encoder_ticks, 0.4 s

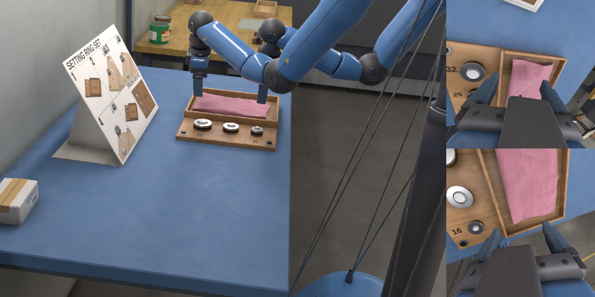R joints -44 21 91 -21 -111 -4, 474 62 130, 24 -23 -94, 61 -72 33, 89. L joints 4 26 84 16 -98 40, 630 192 129, 20 -25 -95, 61 -72 33, 89. Torso joints 732. Base. Camera -608 1342 722, 62 -65 -44, -69 -72 8
1548,2291,3087,1812,789,2002,89,2090,2348,2998,2225,929,2506,89,732,0,0,2048

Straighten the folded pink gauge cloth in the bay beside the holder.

1625,2283,3009,1966,863,1986,79,2034,2401,2818,2109,979,2530,79,732,0,0,2048
